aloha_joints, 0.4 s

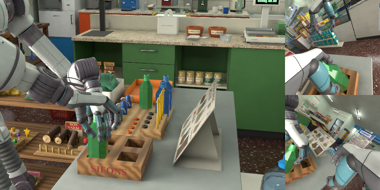R joints 41 105 -64 129 2 -9 83, 481 -446 255, 30 10 -95, 89 32 32, 49, tips 22 23 153, 30 93 154, 6 93 154. L joints 47 10 -65 113 29 -80 18, 452 -250 153, 0 0 -100, -51 86 1, 66, tips 21 -15 153, 34 -101 155, 9 -101 155. Torso joints 554. Camera 538 -1571 743, 6 95 -32, 100 -6 1
[0.818, 0.167, -1.136, 1.969, 0.512, -1.403, 0.316, 0.55, 0.021, -0.015, 0.153, 0.034, -0.101, 0.155, 0.009, -0.101, 0.155, 0.721, 1.832, -1.115, 2.251, 0.043, -0.165, 1.449, 0.42, 0.022, 0.023, 0.153, 0.030, 0.093, 0.154, 0.006, 0.093, 0.154, 0.554]

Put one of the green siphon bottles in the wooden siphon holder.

[0.791, 0.179, -1.151, 1.941, 0.489, -1.354, 0.303, 0.43, 0.023, -0.046, 0.148, 0.032, -0.085, 0.153, 0.008, -0.086, 0.152, 0.722, 1.832, -1.116, 2.252, 0.042, -0.165, 1.449, 0.42, 0.022, 0.023, 0.153, 0.030, 0.093, 0.154, 0.006, 0.093, 0.154, 0.554]
